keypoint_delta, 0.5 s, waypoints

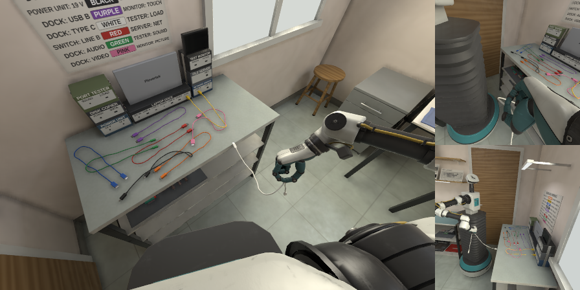R 216 524 239, -10 88 -47, -98 0 20, 0, tips 17 39 107, 20 48 107, 7 44 63, -10 43 56, -22 42 51. Base. Head -13 52. Camera 1490, 0 80 60, 100 0 0

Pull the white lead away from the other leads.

R502495494505500498496500500t503522484i505481484m500500500r500500500l500500500 B500500500 E500500
